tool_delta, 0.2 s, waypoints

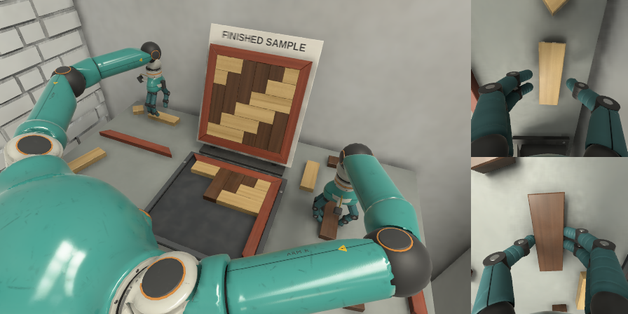R 299 661 485, 0 100 0, -93 0 37, 42, tips 0 -30 146, 12 28 147, -12 29 147. L -295 628 1000, 0 100 -1, 42 1 91, 53, tips 0 36 145, 12 -34 147, -12 -34 147. Base. Camera 680, 2 66 75, 100 -3 0

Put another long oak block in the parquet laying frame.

R500500495500500500483t500517494i500487496m500487496 L500499499500501501499t500500500i500500500m500500500 B500500500
